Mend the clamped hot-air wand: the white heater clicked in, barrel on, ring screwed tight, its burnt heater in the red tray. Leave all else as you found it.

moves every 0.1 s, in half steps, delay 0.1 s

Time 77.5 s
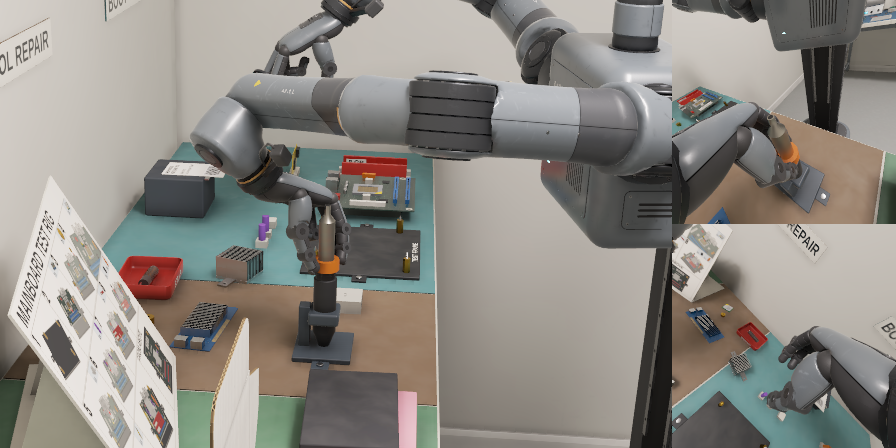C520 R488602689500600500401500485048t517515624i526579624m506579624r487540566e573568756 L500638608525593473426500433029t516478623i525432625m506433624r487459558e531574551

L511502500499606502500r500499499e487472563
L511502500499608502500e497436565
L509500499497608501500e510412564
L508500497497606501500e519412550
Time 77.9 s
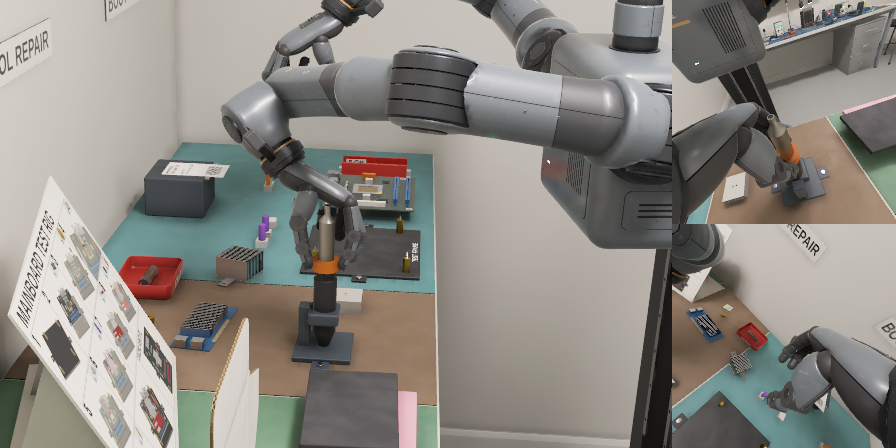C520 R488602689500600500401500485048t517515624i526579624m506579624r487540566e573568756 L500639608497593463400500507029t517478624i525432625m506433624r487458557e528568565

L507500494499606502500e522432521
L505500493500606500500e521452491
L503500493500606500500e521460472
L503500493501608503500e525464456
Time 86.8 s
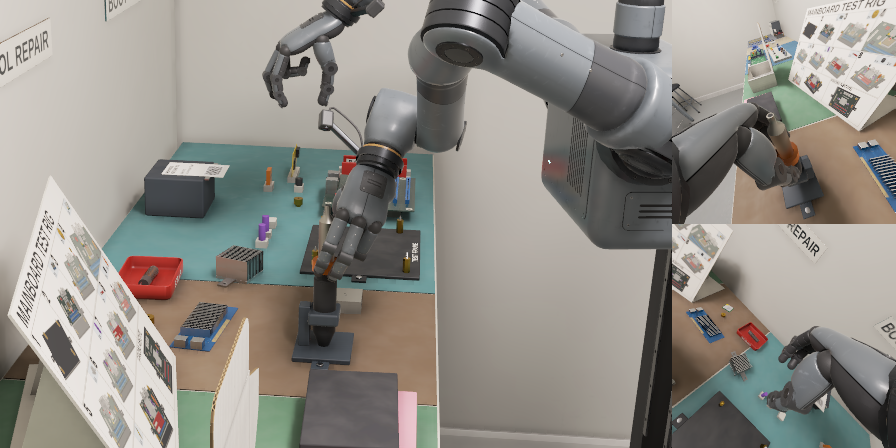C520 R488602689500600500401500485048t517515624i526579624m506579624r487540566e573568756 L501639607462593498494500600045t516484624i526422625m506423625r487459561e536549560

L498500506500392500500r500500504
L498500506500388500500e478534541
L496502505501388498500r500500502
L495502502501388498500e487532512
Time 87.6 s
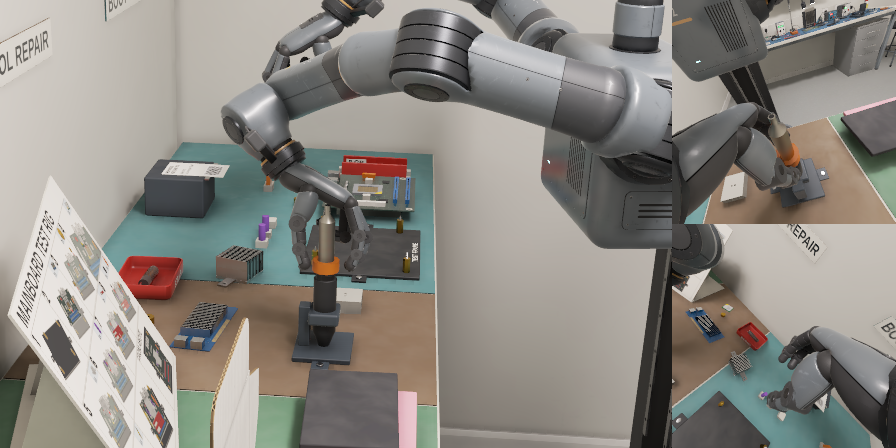C520 R488603689500600500401500485048t517515624i526579624m506579624r487540566e573568756 L501639608506593463401500484046t516485624i526422625m506423625r487460567e529561570

L494502493502388501500e515536399
L495502492500388500500e532552371
L495502490500386500500e550542369
L495500490502386501500
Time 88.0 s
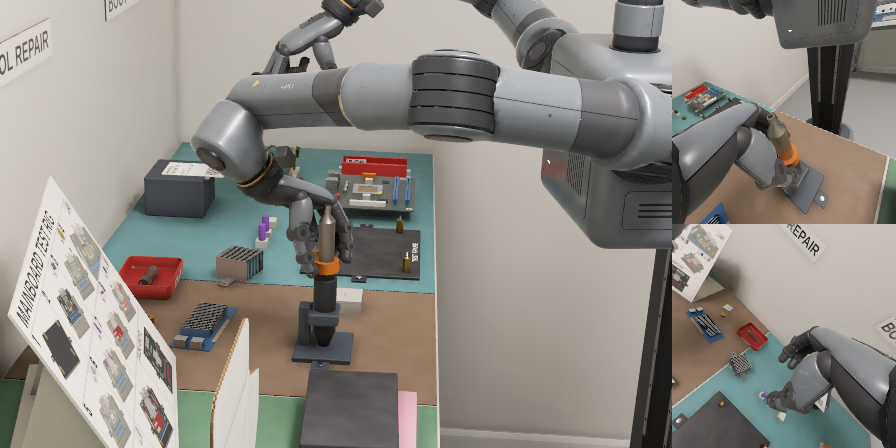C520 R488602689500600500401500485048t517515624i526579624m506579624r487540566e573568756 L500639608532592479447499415046t516485624i526422625m506423625r487460567e532569550

L499498491501388503500
L501498492501388503500e588458414
L503498493501398503500
L503498493501418503500
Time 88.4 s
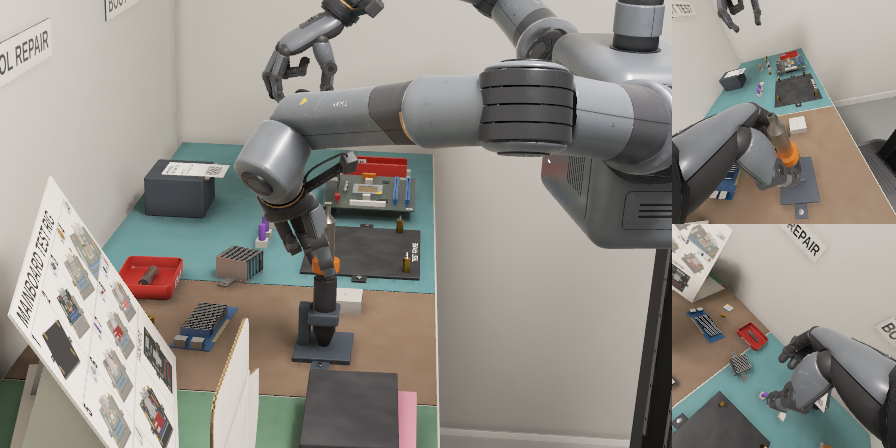C520 R488602689500600500401500485048t517515624i526579624m506579624r487540566e573568756 L500639607537592510528499404046t516485624i526422625m506423625r487460567e548566528

L504498495501446503500
L503498499501476503500
hold
hold
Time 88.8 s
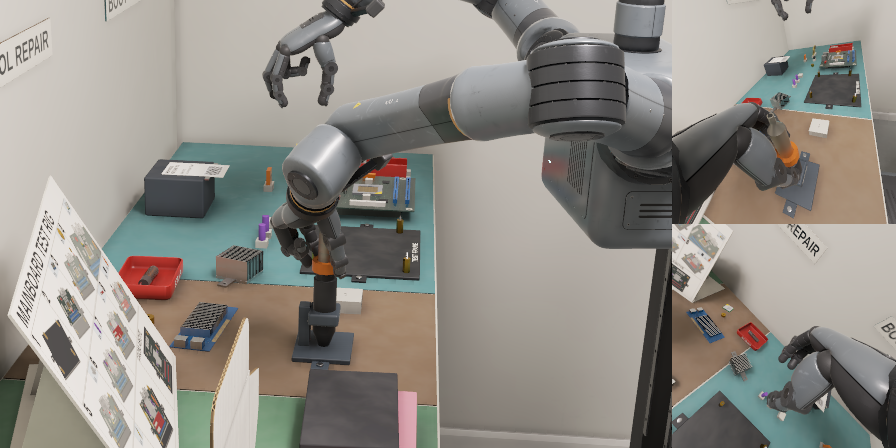C520 R488602689500600500401500485048t517515624i526579624m506579624r487540566e573568756 L500639607531593522558500419046t516485624i526422625m506423625r487460567e559559522

hold
L502500501t501495500i500505500m500506500
hold
Lt500495500i499505500m500506500
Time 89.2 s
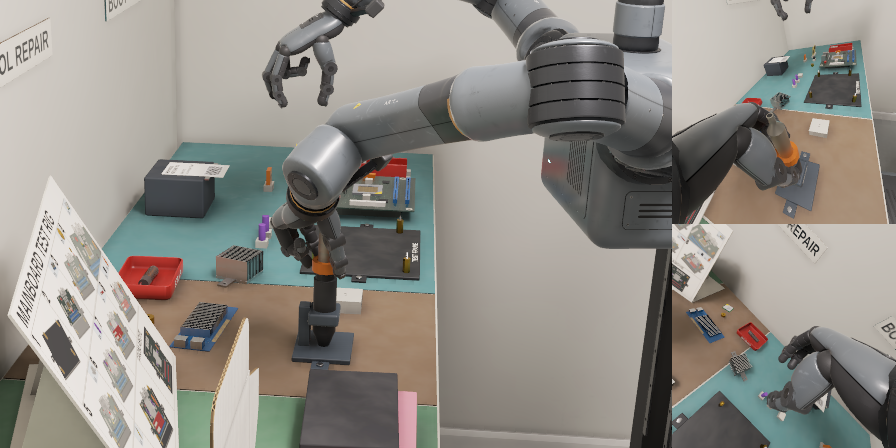C520 R488602689500600500401500485048t517515624i526579624m506579624r487540566e573568756 L500639607531593522558500419041t517482624i526425625m506425625r487460567e559559522

Lt500496500i499505500m500506500
L500500500500502500500t500496500i499505500m500506500
Lt500496500i499506500m500501500
Lt500496499i500502499m500503498
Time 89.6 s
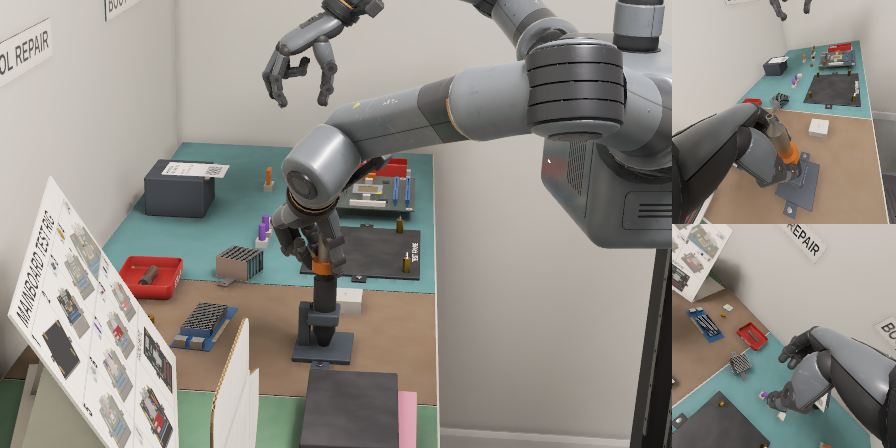C520 R488602689500600500401500485048t517515624i526579624m506579624r487540566e573568756 L500639607531593521557500418032t517479624i526430625m506430626r487460567e559560522

L501500498500502500500t501487497i500506498m500507497r500500498
L501500498500506500500t502479494i499510497m500512496r500500497
L500500500500510500500t502477494i499512497m500513496
L499500502500522500500i499513497r500500497
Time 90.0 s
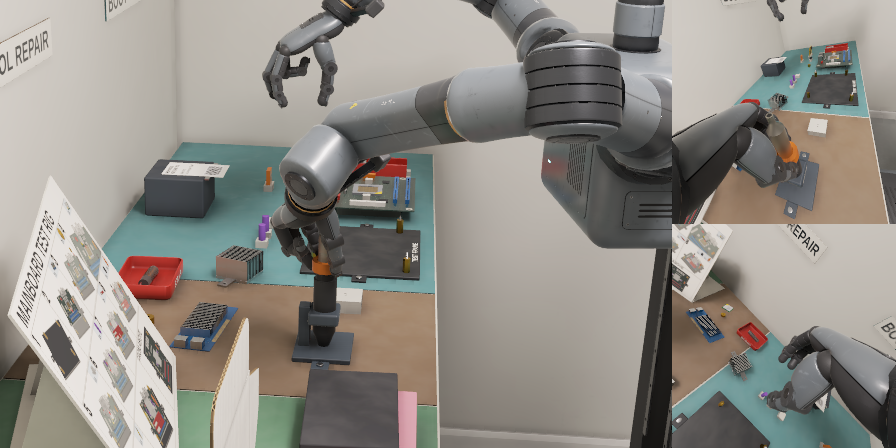C520 R488602689500600500401500485048t517515624i526579624m506579624r487540566e573568756 L500639607531593520555500416029t517476623i526430625m506431625r487460564e558560522

L499500502500538500500r500500497e471518515
L499500504499558497500i499512497
L500502504498576499500r500500497
L500502506500590500500e427536562
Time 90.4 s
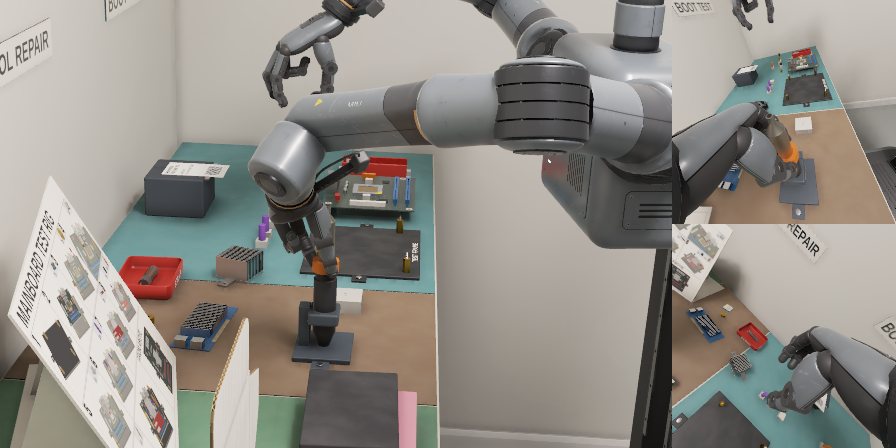C520 R488602689500600500401500485048t517515624i526579624m506579624r487540566e573568756 L500639607537593508523500403029t517477623i526431625m506431625r487460561e552565526

L502502507498600499500
L503502508498606499500r500499498e429530591
L506502507498606499500
L509502505498606499500e453514591
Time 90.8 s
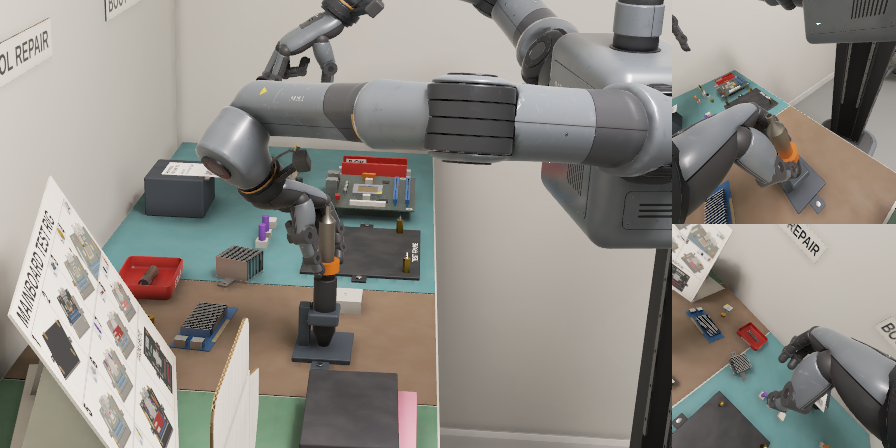C520 R488602689500600500401500485048t517515624i526579624m506579624r487540566e573568756 L500639608532593481450500414029t517477623i525432624m506431625r487459559e536572541

L509502505498608499500r500499498e465506585
L509502504497608501500e475504572
L509500504499606502500e486474565
L509500504499606502500e498432568
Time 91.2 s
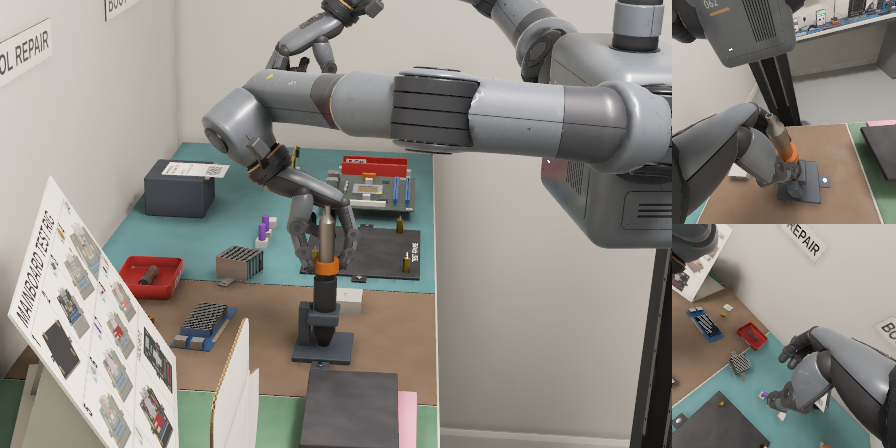C520 R488603689500600500401500485048t517515624i526579624m506579624r487540566e573568756 L500639608509593464403500476029t517478624i525432624m506432625r487458556e528575559

L508500501497608501500e509416561
L509498499497608501500e518416549
L507498498499608502500t500476493r500499500e522428526
L506498496499606502500
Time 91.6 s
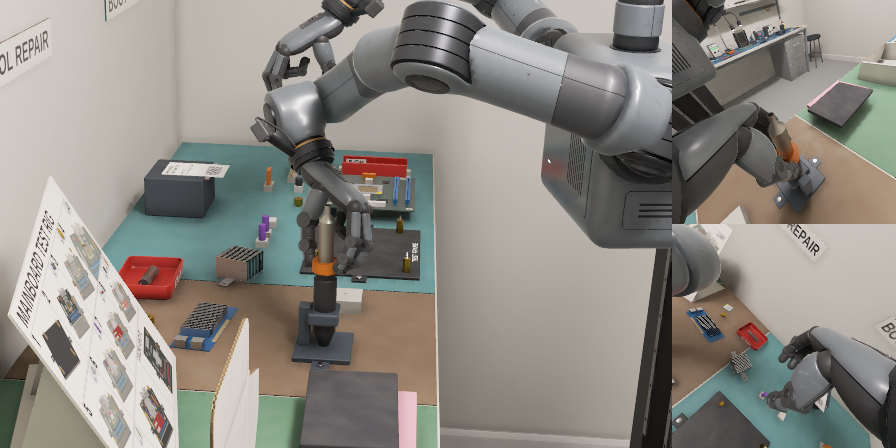C520 R488602689500600500401500485048t517515624i526579624m506579624r487540566e573568756 L501639608480593468416500554029t518477624i525431624m506432625r486458556e529559571

L504498495499606502500e523456474
L502498494501608503500
L502498494502604501500
L503500497500590500500e530472445
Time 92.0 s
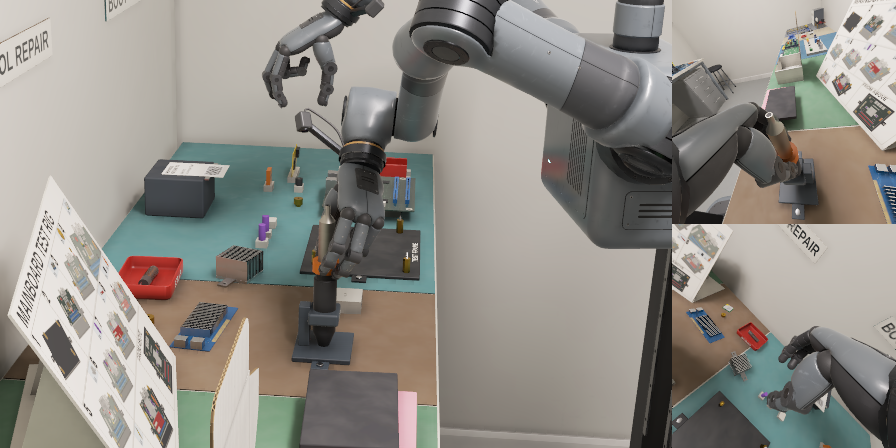C520 R488602689500600500401500485048t517515624i526579624m506579624r487540566e573568756 L501639607463593493480500598029t516477623i526431625m506431625r486457556e534550566

L503500497500570500500
L503498499500538500500
L504498501502512501500
hold
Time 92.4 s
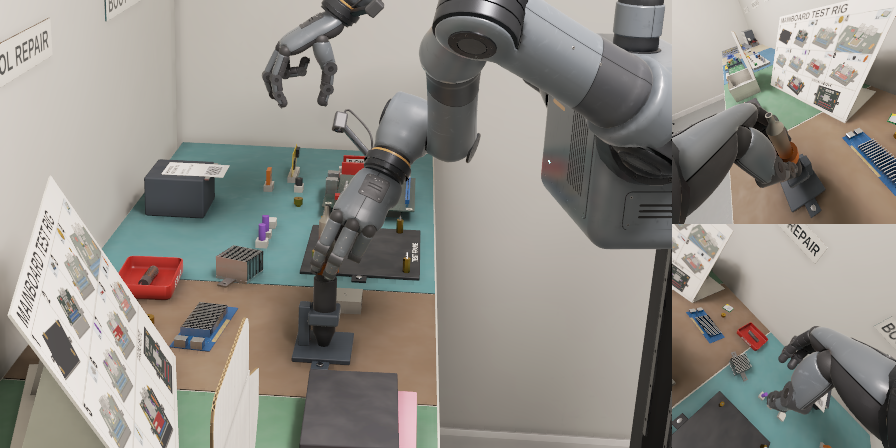C520 R488602688500600500401500485048t517515624i526579624m506579624r487540566e573568756 L501639607464593508522500598029t516477623i526431625m506431625r486457556e539546557

hold
L501498503t502483496i499509498m500510497
Lt501494499i500503499m500503499
L501498503500498500500t500501500i500499500m500499500
L501500503500494500500t500501500i500499500m500499500
L501500503502488501500t500502500i500499500m500499500
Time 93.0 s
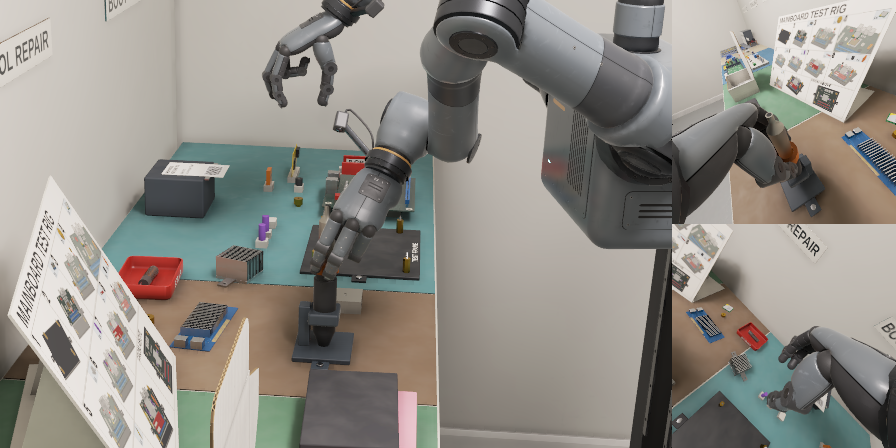C520 R488602689500600500401500485048t517515624i526579624m506579624r487540566e573568756 L501639607464593508522500598031t516477623i526429625m506430625r486457556e539546556

L502500501502482501500t500502500i500498500m500499500
L501500503500464500500t500505500i500495500m500495500r500501502
L500500504500444500500t500506500i501494500m500493499r500501505
L498500506500420500500t501504500i500496500m500495499r500501505e476520553
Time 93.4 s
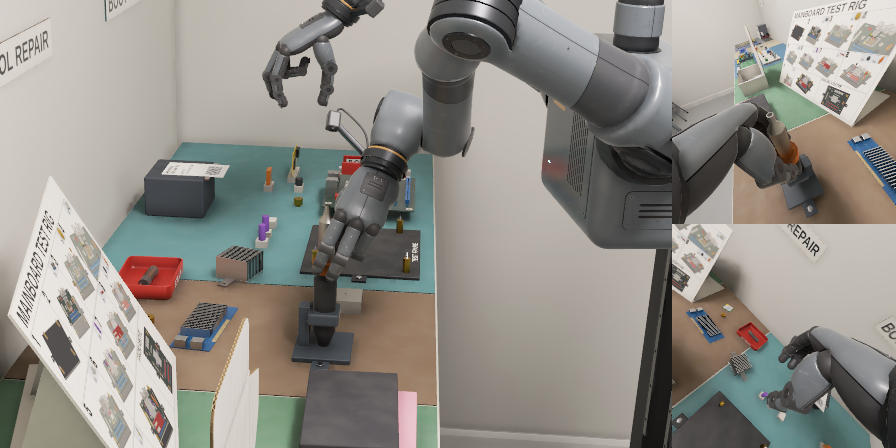C520 R488602689500600500401500485048t517515624i526579624m506579624r487540566e573568756 L501639607463593502506500600037t516480623i526426625m506427625r486457557e537547560

L498502506500398500500r500501505
L498500506500388500500r500501505e475534548
L496500505501388498500m500501500r500501504
L495500502501388498500r500501503e483536517
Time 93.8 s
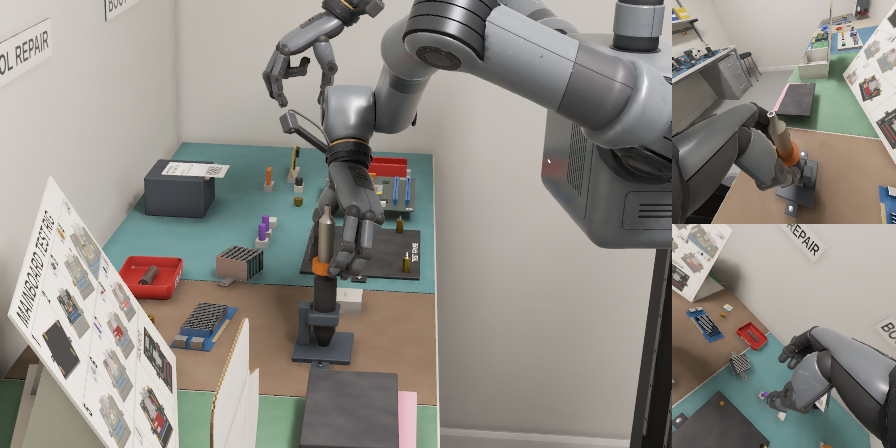C520 R488602689500600500401500485048t517515624i526579624m506579624r487540566e573568756 L501639608470592477439499579045t517484623i526422625m506422624r487459563e532553571

L496502500500388500500
L494502500500388500500e492526488
L493500497502388501500
L491500496502388501500e504512450
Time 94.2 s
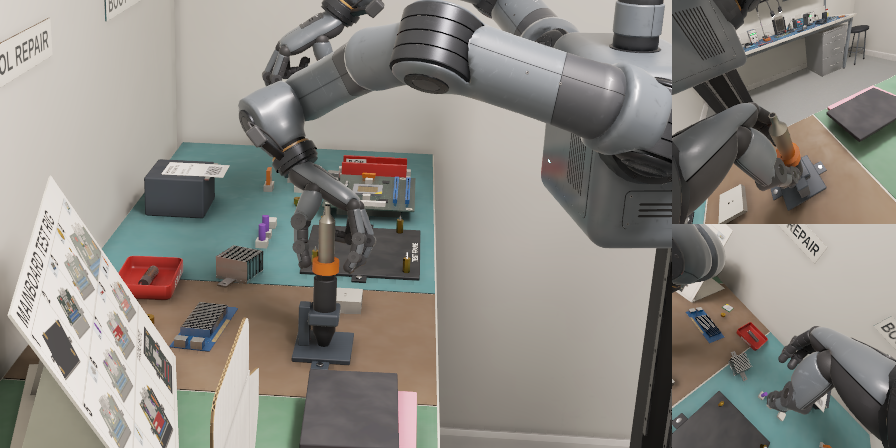C520 R488602689500600500401500485048t517515624i526579624m506579624r487540566e573568756 L501639608498592462400500506045t517484623i526422625m506423624r487460566e529560572

L493502495502388501500e510526416
L494502493500388500500e522548380
L495502490503388499500e539556363
L496500488502386501500e560526371
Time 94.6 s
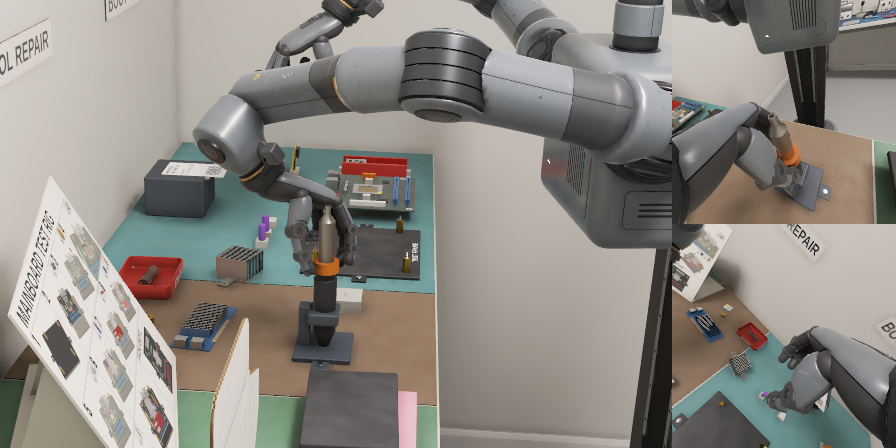C520 R488602689500600500401500485048t517515624i526579624m506579624r487540566e573568756 L500639609527592473430499429045t517484623i526422625m506423624r487460566e531566554

L498498489501386503500e574504383
L499498491501388503500e586484398
L501498492501390503500e591464419
L503498493501408503500e579456444
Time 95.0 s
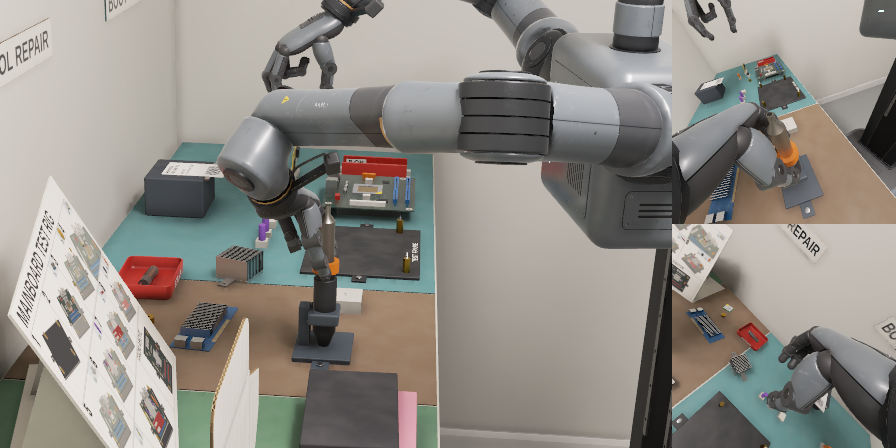C520 R488602688500600500401500485048t517515624i526579624m506579624r487540566e573568756 L500639607538592502508499400045t517484623i526422625m506423624r487460566e546569530

L504498495501432503500e560462467
L503498499501462503500
hold
hold
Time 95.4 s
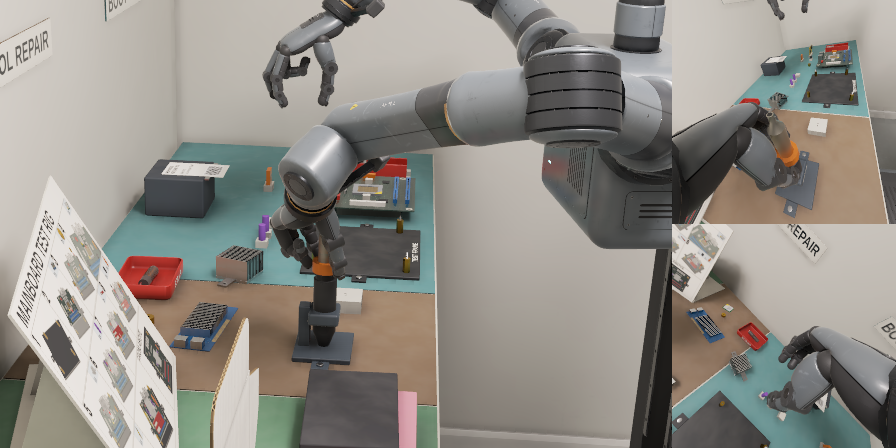C520 R488602689500600500401500485048t517515624i526579624m506579624r487540566e573568756 L500639607531593521557500418045t517484623i526422625m506423624r487460566e559561522

L500502500500500500500
hold
hold
Lt500497500i500503500m500503500
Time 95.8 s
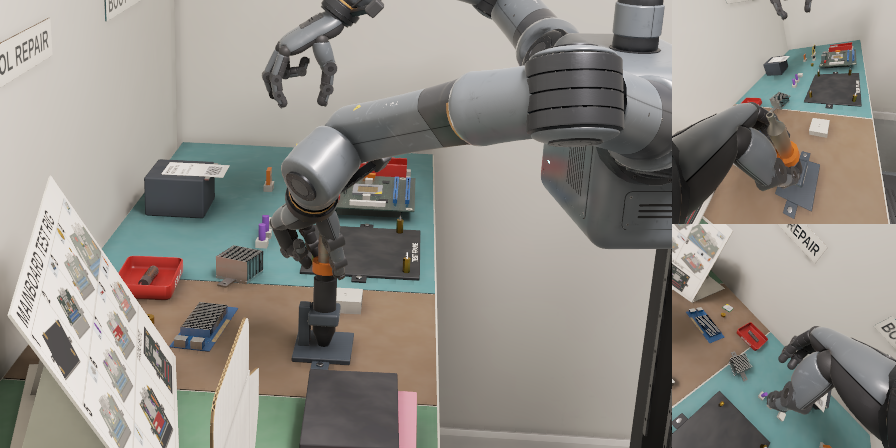C520 R488602689500600500401500485048t517515624i526579624m506579624r487540566e573568756 L500639607531593522558500418045t517484623i526422625m506423624r487460566e559561521

Lt500495500i499505500m500505500
Li499506500m500505500
L500500500500502500500t500496500i499506500m500505500
Lt500496500i499506500m500505500
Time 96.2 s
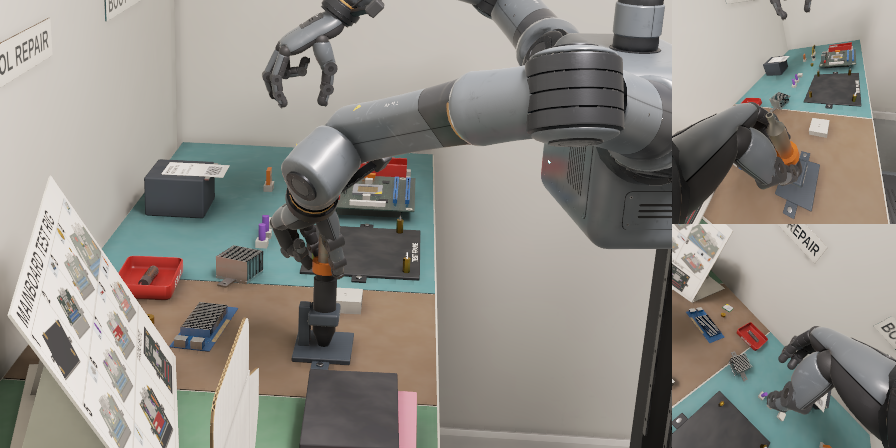C520 R488602689500600500401500485048t517515624i526579624m506579624r487540566e573568756 L500639607531593521558500418037t517480623i526427625m506427624r487460566e559561521

Li499506500m500505500
Lt500501500i500501499m500505500
L503500499500502500500t500496499i500504499m500502499
L503500499500506500500t501486497i499508498m500505498r500500498
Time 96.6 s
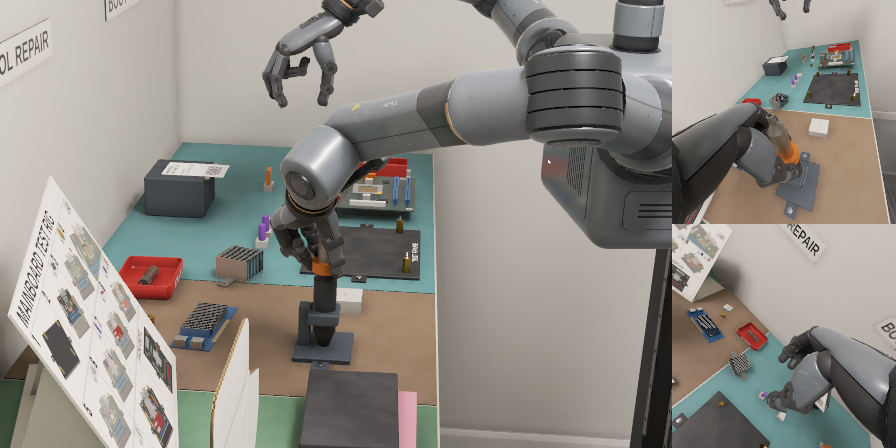C520 R488602689500600500401500485048t517515624i526579624m506579624r487540566e573568756 L500639608531593521557500418032t517479624i526430625m506432625r487460566e559561522

L501500498500510500500t502477494i499513497m500509496r500500497
L500500500500522500500t502477494i499514496m500510496
L499500502500538500500i499514496m500511496r500500497
L499500504500558500500r500500497e453528527
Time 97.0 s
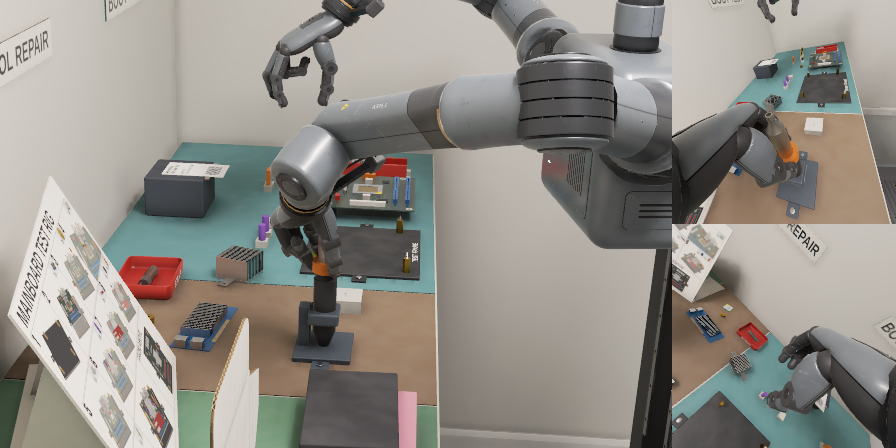C520 R488602689500600500401500485048t517515624i526579624m506579624r487540566e573568756 L500639607533593517546500411028t517476623i526431625m506432624r487460563e557563522

L500500504498576499500t502478494
L502500507498590499500r500500497e427536562
L503502508501600498500
L506502507501606498500e429528591
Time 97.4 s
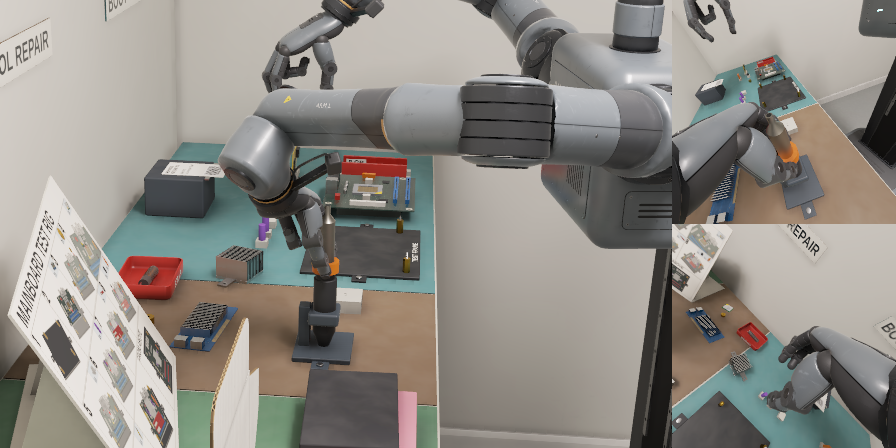C520 R488602689500600500401500485048t517515624i526579624m506579624r487540566e573568756 L500639608537593495487500401028t516477623i525431625m506432624r487460560e544570531

L508500507498608499500r500499498e440516597
L509500505497608501500e453514591
L511500504498606499500e465512581
L511500504498606499500i499513497r500499499e475502572
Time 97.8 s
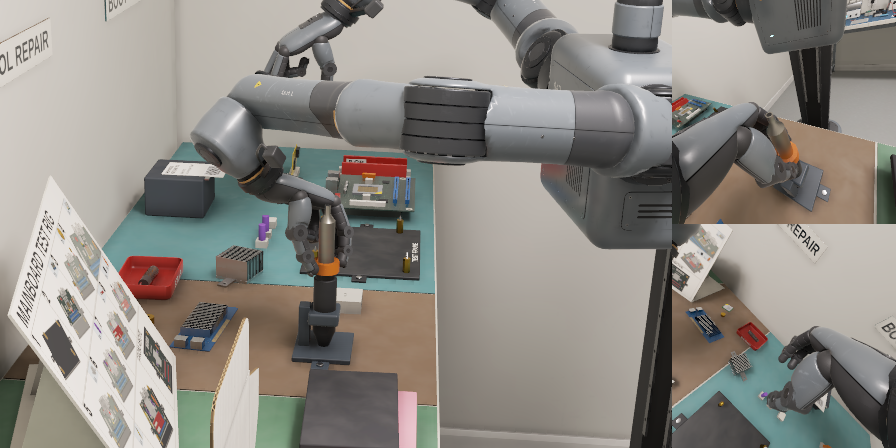C520 R488603689500600500401500485048t517515624i526579624m506579624r487540566e573569756 L500639608522593470419500441028t516477623i525432624m506433624r487459558e531575551

L510500502499606502500e483472566
L510500502499608502500e497434565
L510498502499608502500e509406566
L509498499499606502500e519408552
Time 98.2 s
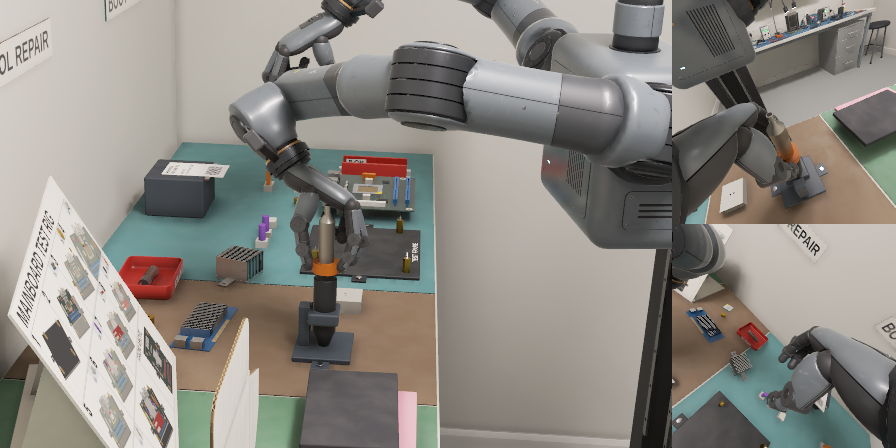C520 R488602689500600500401500485048t517515624i526579624m506579624r487540566e573568756 L501639608494593464401500517028t517477623i525432625m506433624r487458557e528569565

L508498497499606502500e520434520
L506498496499608502500
L504498495499608502500e520462471
L504498495499606502500
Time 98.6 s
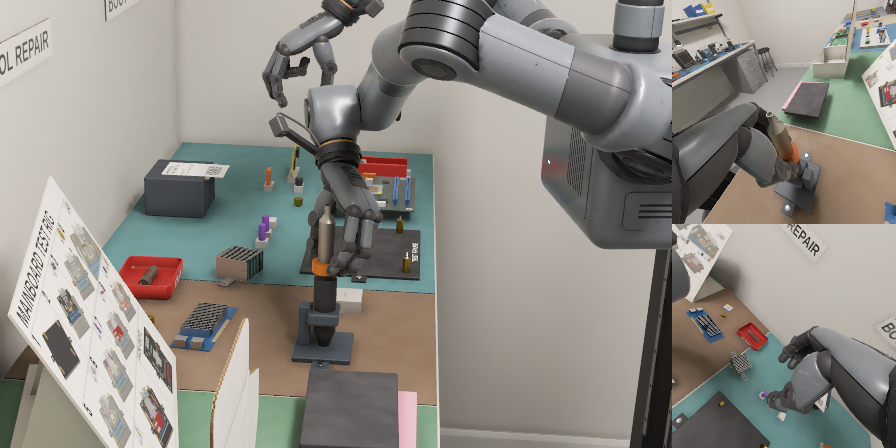C520 R488602689500600500401500485048t517515624i526579624m506579624r487540566e573569756 L501640607469593479444500583028t517477623i525432625m506433624r487458557e531555570

L502498494500604500500
L501498496502590501500e531472441
L501498496502570501500
L503498499500538500500
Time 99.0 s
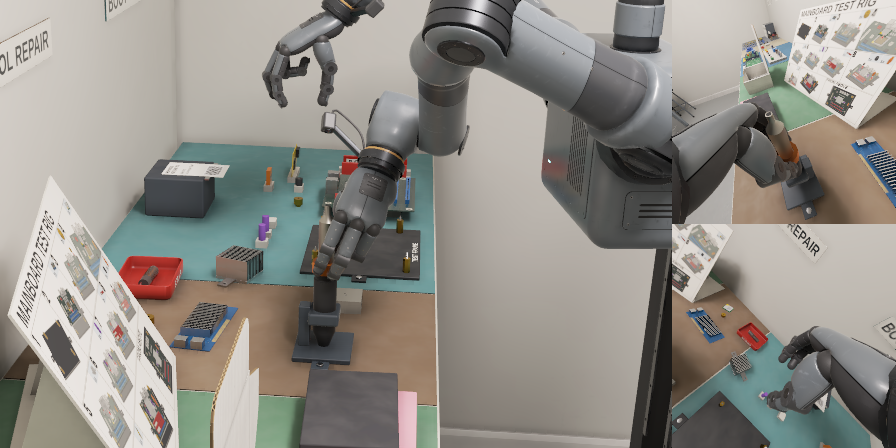C520 R488602688500600500401500485048t517515624i526579624m506579624r487540566e573568756 L501640607463593504511500599028t517477623i525432625m506433624r487458557e537548559

L504498501500512500500
hold
hold
L501498503t501483496i499510498m500507498r500499500
Lt500494499i500504499m500503499r500499500
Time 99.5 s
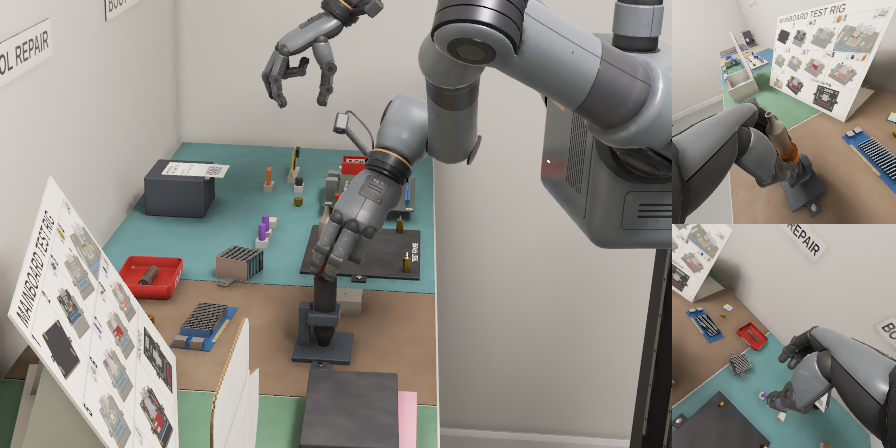C520 R488602689500600500401500485048t517515624i526579624m506579624r487540566e573568756 L501640607464593508523500597028t517477623i525431625m506433624r487458557e539547555

L501498503502496501500t500501500i500499500m500499500r500501500
L501498503502494501500t500501500i500499500r500501500
L501500503500490500500t500502500i500499500m500499500
L502500501500482500500t500503500i500499500m500499500
